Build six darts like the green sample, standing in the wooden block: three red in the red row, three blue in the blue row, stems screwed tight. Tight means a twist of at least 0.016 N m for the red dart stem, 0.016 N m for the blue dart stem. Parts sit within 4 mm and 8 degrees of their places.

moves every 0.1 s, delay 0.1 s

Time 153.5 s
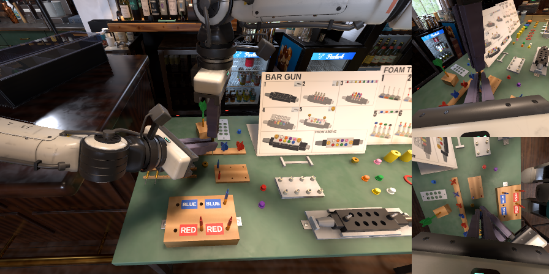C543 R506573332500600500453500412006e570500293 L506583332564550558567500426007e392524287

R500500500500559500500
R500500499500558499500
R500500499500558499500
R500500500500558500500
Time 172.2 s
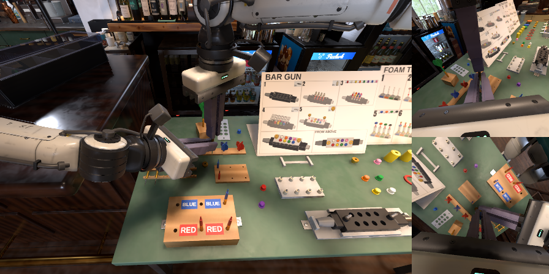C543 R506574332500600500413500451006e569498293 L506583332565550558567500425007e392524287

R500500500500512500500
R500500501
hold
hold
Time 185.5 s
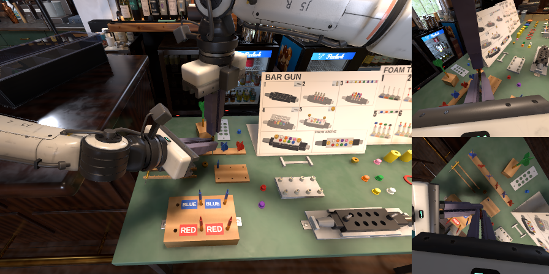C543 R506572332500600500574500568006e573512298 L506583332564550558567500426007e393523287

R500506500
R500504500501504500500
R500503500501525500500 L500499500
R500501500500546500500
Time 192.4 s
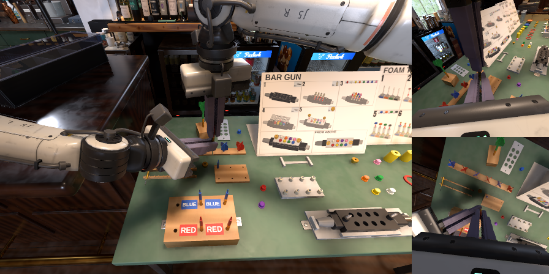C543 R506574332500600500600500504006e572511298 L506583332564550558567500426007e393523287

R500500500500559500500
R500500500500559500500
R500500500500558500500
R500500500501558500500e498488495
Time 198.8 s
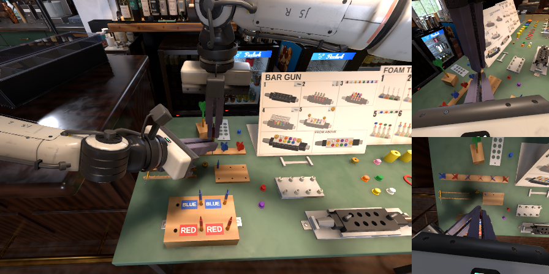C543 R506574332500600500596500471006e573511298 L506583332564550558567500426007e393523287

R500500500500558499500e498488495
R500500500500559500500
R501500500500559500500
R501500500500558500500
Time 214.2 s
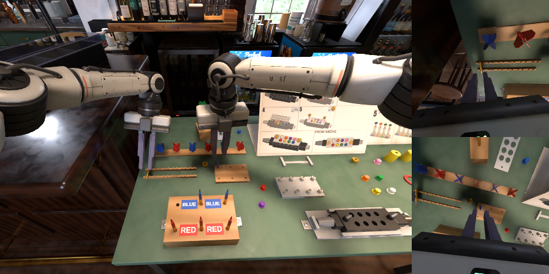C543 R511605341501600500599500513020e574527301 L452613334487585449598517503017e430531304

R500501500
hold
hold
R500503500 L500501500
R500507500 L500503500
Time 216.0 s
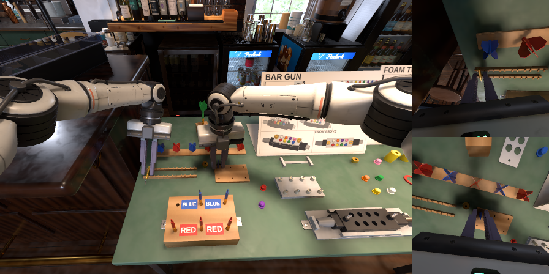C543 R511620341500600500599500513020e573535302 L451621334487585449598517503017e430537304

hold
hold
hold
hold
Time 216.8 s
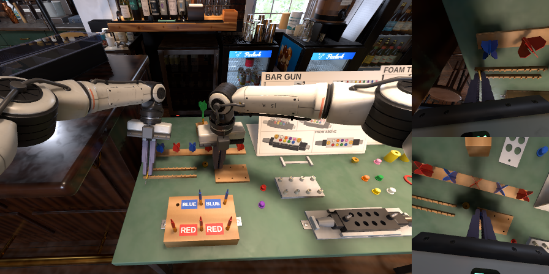C543 R511620341500600500599500513006e574534302 L451621334487585449598517503007e430537304

R500478500 L506486501504501499500
R500470500500499500500 L513481501507502497500
R502462499500497499500 L523479503513505495500
R503456498500493499500 L534478505519507492500
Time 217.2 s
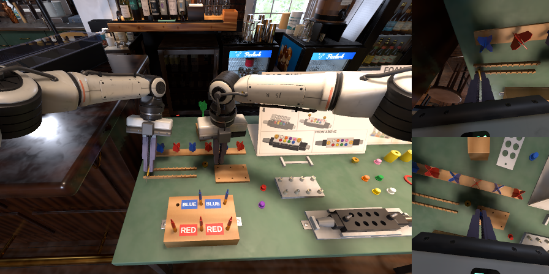C543 R512609341500600500599500514006e575528301 L455614334488590457599514502007e424527303

R505453497500489500500e505475495 L542478505525509490500e480462488
R507453496500485500500e507475494 L544480505529511490500
R509453495499481500500e508478493 L540481502530515490500
R509453495499479500500 L536481500530518490500
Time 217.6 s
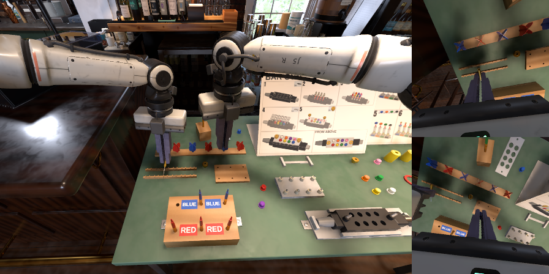C543 R514588340500600501594500533006e578518299 L473605337497600497599503489007e416511297

R508454495500479499500 L532480499530520490500
R506457494500480499500 L531479497529522490500
R502465494500484500500 L531479496528522488500
R496474494499488500500 L532479495528522485500
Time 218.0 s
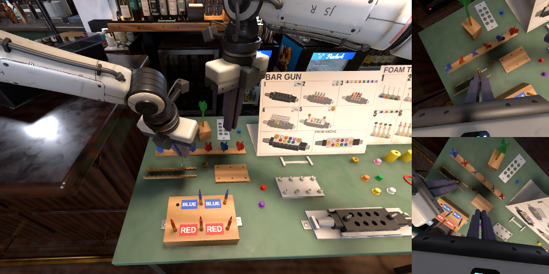C543 R517568337500600501580500560006e580510296 L488596336518590540591500459007e408504290

R489485494499493499500 L532478494526522483500
R483493493500497499500 L530477493523521482500
R481498493 L526480493519518483500
R481500493 L520484494515513486500
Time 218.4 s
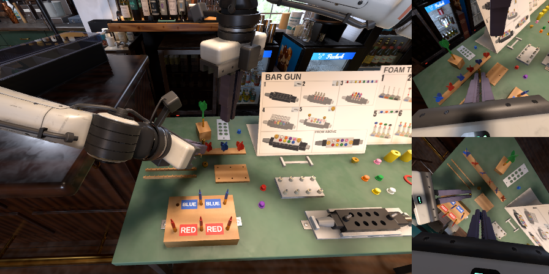C543 R512562334501600500574500568006e575508296 L501586333553562557574499432007e395517287

R484501494500500501500 L511491498509507492500
R488501495 L503497500
R494500497
hold
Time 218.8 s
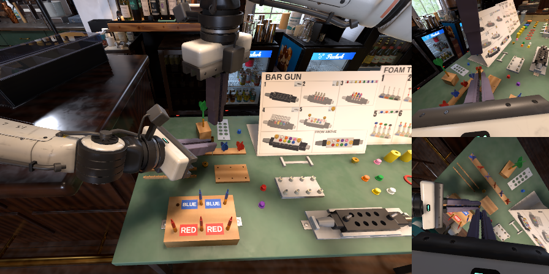C543 R506563332500600500574500568006e571508297 L505583332564550558567500426007e391524286

hold
hold
R500503501
R500506501
R500510500
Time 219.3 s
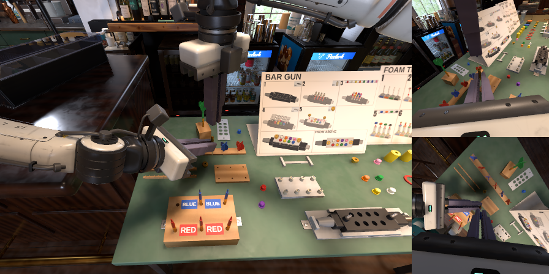C543 R505563332500600500574500568006e571508297 L505583332564550558567500426007e391524286

R500513500
R500515501e501503501
R500515501
R499512500
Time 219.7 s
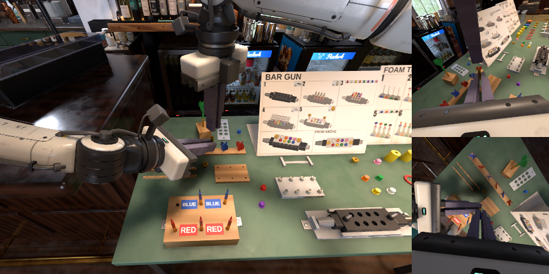C543 R505569332500600500574500568006e572510298 L505583332564550558567500426007e391523286

R499509500
R500507500
R500506500
R501505500
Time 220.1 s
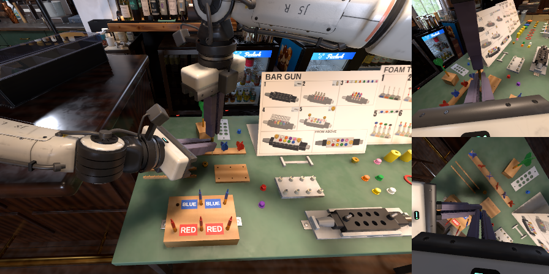C543 R505573332500600500574500568006e572512298 L505583332564550558567500426007e391523286

R501504500500504500500
R501503500500525500500
R500502500500547499500
R500498500500556499500
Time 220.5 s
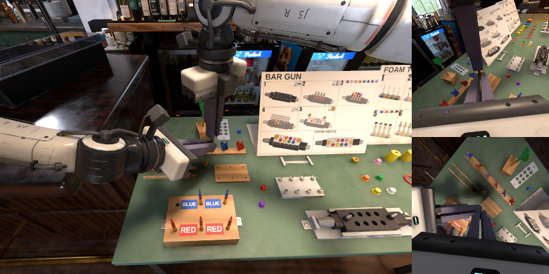C543 R505574332500600500589500546006e572511298 L505584332564551558567500426007e392523286

R500495500500554500500e499488496
R500497500500534501500
R500498500500512500500
R500499500
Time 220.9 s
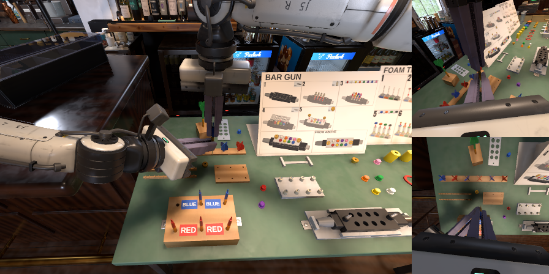C543 R505573332500600500599500486006e572508297 L505583332564550558567500426007e391524286

hold
R500499500500504500500
R500500500500524500500
R500501500500546500500
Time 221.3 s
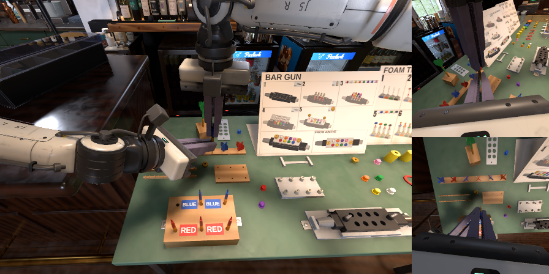C543 R505573332500600500597500478006e571508297 L505583332564550558567500426007e391524286

R500501500500556500500e499491496
R500500500500559501500
R500500500500559500500
R500500500500558500500e496487494
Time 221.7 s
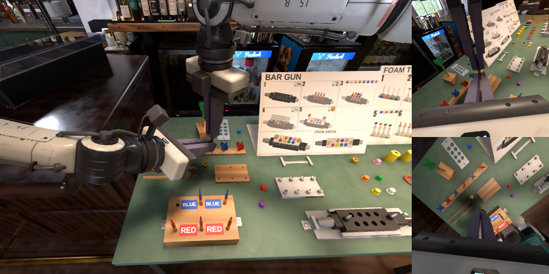C543 R505574332500600500547500412006e571504295 L505583332564550558567500426007e391524286

R500500500500558500500
R500499500500559500500
R500500500500559500500
R500500500501558500500e494486493
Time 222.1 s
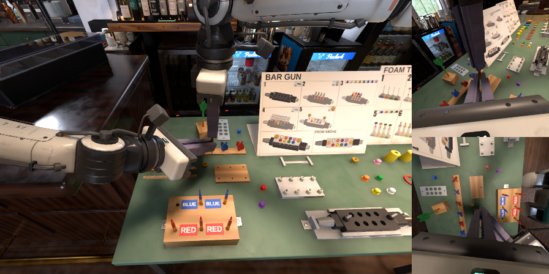C543 R505573332500600500461499408006e569499293 L505583332564550558567500426007e391524286

R500500500501558500500
R500500500500558500500
R500500500500558500500e490487492
R500500501500559500500
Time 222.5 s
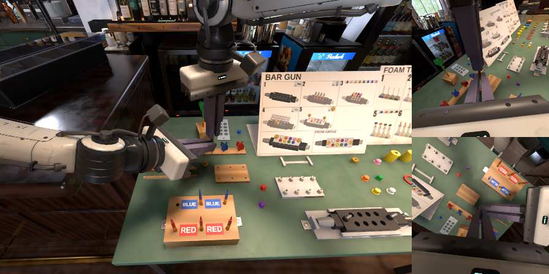C543 R505574332500600500404500473006e566493289 L505583332564550558567500426007e391524286

R500499500500559500500
R500500500500558499500
R500500500500558499500e486486489
R500500501500558500500e490489492
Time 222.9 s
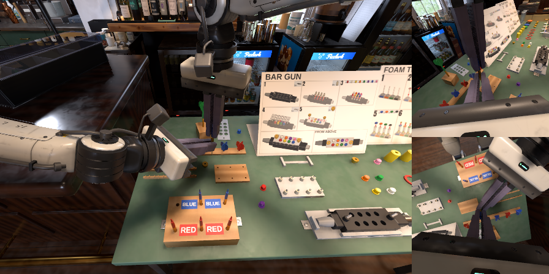C543 R505573332500600500419500558006e561487285 L505583332564550558567500426007e391523286

R500500500500558500500e494494495
R501500500500554499510e498498498
R501500500500534500500
R500500501500512500500
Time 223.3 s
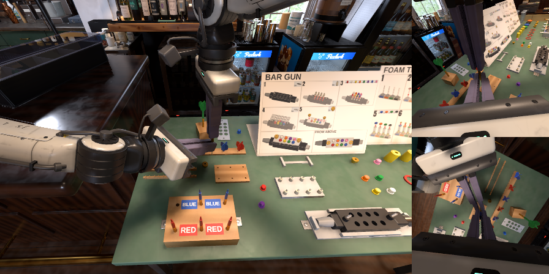C543 R505574332500600500487500599006e560486284 L505583332564550558567500426007e392524286

hold
R500500500
hold
R500500499500496500500
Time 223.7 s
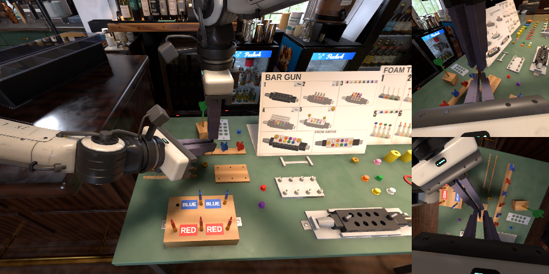C543 R505574332500600500491500600016e559486284 L505583332564550558567500426007e391524286

R500500499500475500500
R500500500500453500500
R500500500500443500500
R500500500500442500500
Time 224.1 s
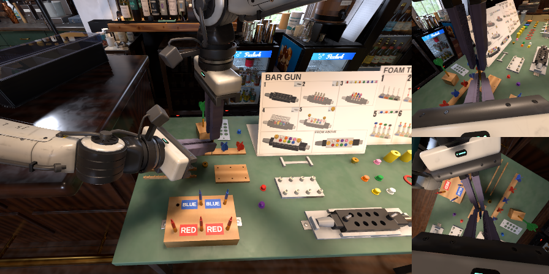C543 R505574332500600500446500584016e563489287 L505583332564550558567500426007e391524286

R500500500500442500500
R500500500500441500500
R500500500500441500500
R500500500500442500500
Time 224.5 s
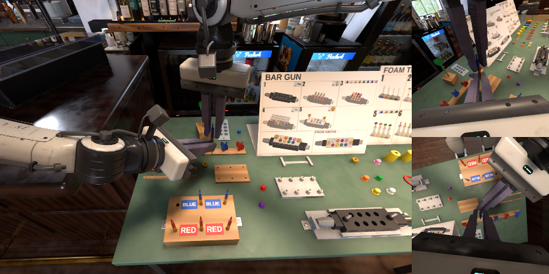C543 R505573332500600500401500510016e568496291 L505583332564550558567500426007e391524286

R500501500500442500500e505510505
R500501500500442500500
R500500500500441500500
R500500500500441500500
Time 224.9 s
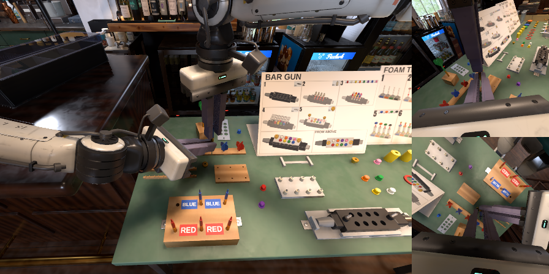C543 R505573332500600500430500429016e570501294 L505583332564550558567500426007e391524286

R500500500500442500500
R500500500500442500500e502509504
R500500500500442500500
R500500500500442500500
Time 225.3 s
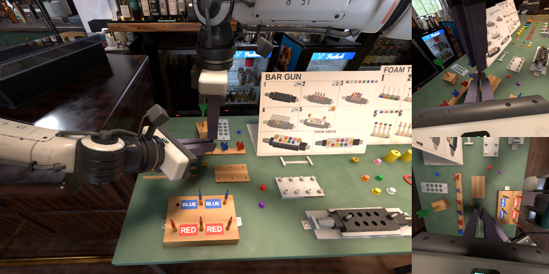C543 R505573332500600500512500401016e572505296 L505583332564550558567500426007e391523286

R500501500500441500500
R500500500500441500500
R500500500500442499500e499506503
R500500500500442499500
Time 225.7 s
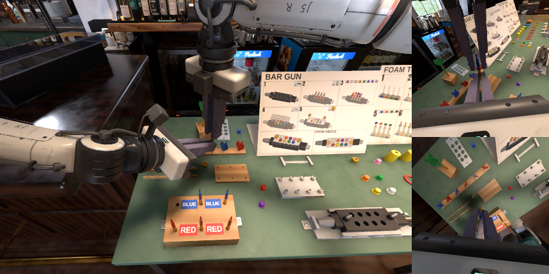C543 R505573332499600500585501447016e572510298 L505583332564550558567500426007e391523286

R500500500500441500500
R500501500500441500500
R500500500500442500500
R500500500500446499484e499504501
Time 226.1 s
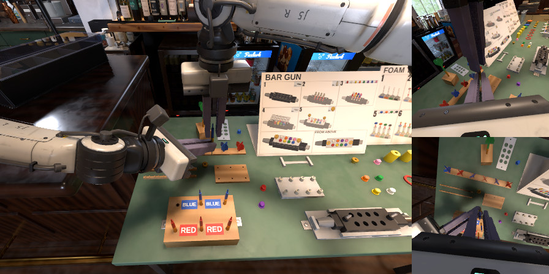C543 R505574332500600500594500533016e573514299 L505583332564550558567500426007e391524286

R500500500500466499500
R500500500500488500500
hold
R500500500
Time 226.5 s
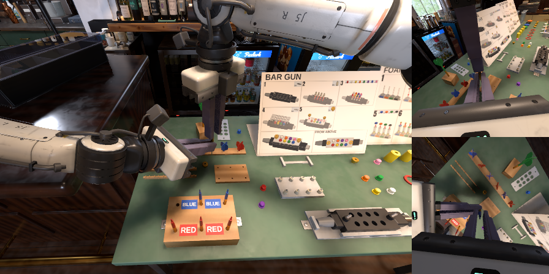C543 R505574332500600500573500569010e572514299 L505583332564550558567500426007e391524286

hold
R500500500500504500500
R500500500500525500500
R500500500500547500500
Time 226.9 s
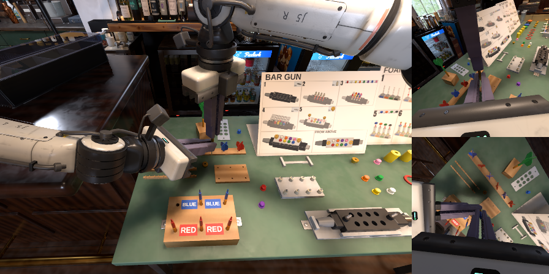C543 R505574332500600500578500563006e572514299 L505583332564550558567500426007e391524286

R500500500500557500500
R500500500500558500500e499490497
R500500500500558500500
R500500500500559500500
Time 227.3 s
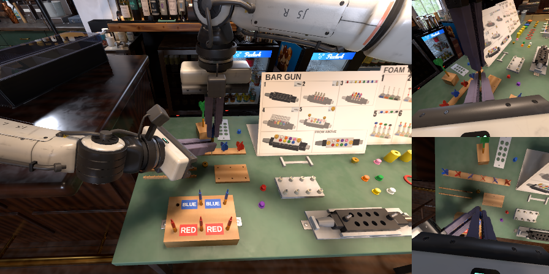C543 R505574332500600500600500493006e572511298 L505583332564550558567500426007e391524286

R500500500500559500500
R500500500500558500500
R500500500501558500500e499488495
R500500500501559500500
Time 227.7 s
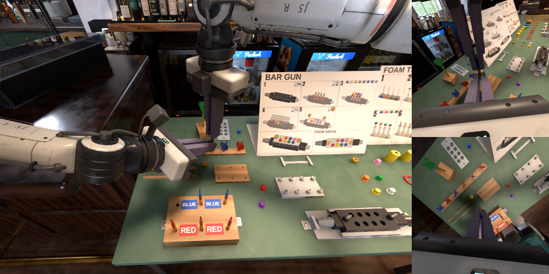C543 R505574332500600500548500412006e571507296 L505583332564550558567500426007e391524286

R500500500500559500500
R500500500500558500500
R500500500500558500500e496487494
R500500500500559500500
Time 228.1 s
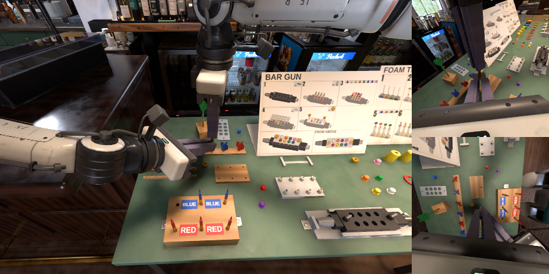C543 R505574332500600500461500408006e570502294 L505583332564550558567500426007e391524286

R500500500501559500500
R500500500501558499500
R500500500500558499500
R500500500500558500500e492486493
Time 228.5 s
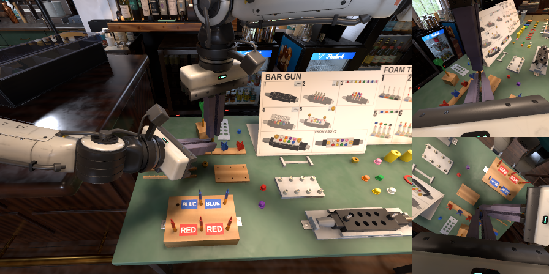C543 R505573332500600500404500473006e568497292 L505583332564550558567500426007e391524286

R500500500500559500500
R500500500500559500500
R500500500500558499500
R500500500500558499500
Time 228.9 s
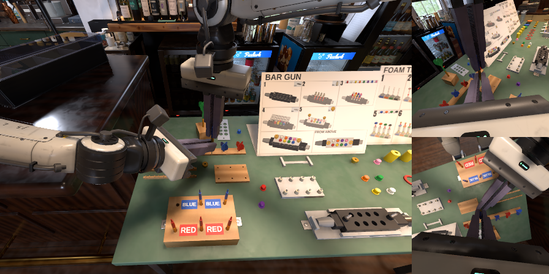C543 R505574332499600500419500558006e565491288 L505583332564550558567500426007e391524286

R500500500500558500500e488485489
R500500500500554500500
R500500500500534499500
hold
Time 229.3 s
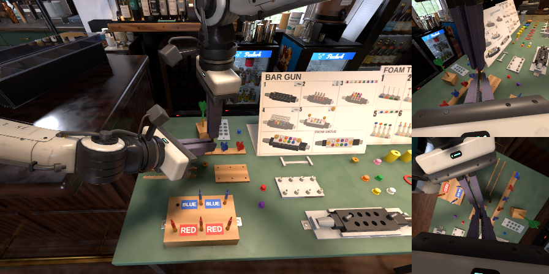C543 R505574332500600500487500599006e560486285 L505583332564550558567500426007e391524286

hold
R501500500500500500500
R501500500500500500510
hold
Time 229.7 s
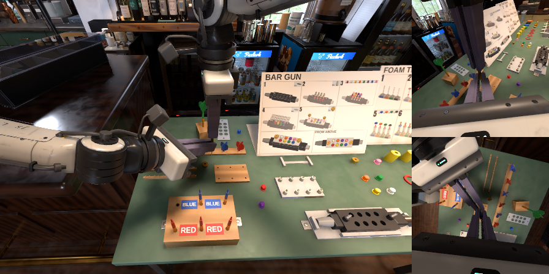C543 R505574332500600500491500600006e560486285 L505583332564550558567500426007e391524286

hold
R500500500
hold
hold
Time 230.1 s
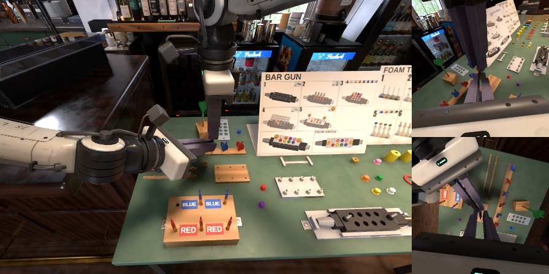C543 R505574332500600500491500600016e560486285 L505583332564550558567500426007e391524286

R500500500500496500500
R500500500500475500500
R500500500500453500500
R500500500500444500500
